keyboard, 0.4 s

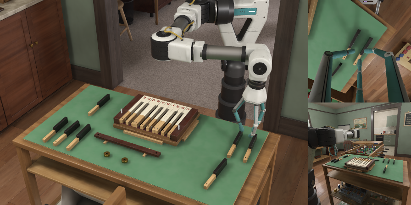R 332 977 1291, -4 100 2, 90 4 -44, 35, tips 0 -23 200, 21 12 200, -21 12 199. Base. Camera 1072, -1 54 84, 100 3 0

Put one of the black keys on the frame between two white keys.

> d4 f22 s2 x1
